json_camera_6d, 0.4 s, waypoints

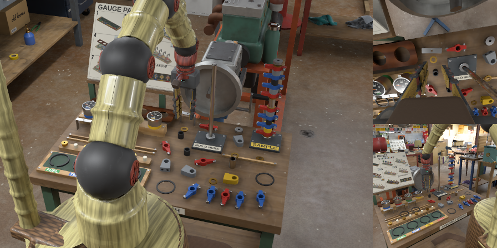R -5 -41 1663, -1 81 58, 93 22 -28, 39. Camera 1806, 2 -81 -59
{"arm": {"position": [-0.005, -0.041, 1.663], "rotation": [0.355, -0.539, 0.764, 0.935, 0.216, -0.282], "gripper": 0.039}}

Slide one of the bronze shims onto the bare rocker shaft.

{"arm": {"position": [-0.007, -0.041, 1.674], "rotation": [0.355, -0.548, 0.757, 0.935, 0.219, -0.280], "gripper": 0.039}}
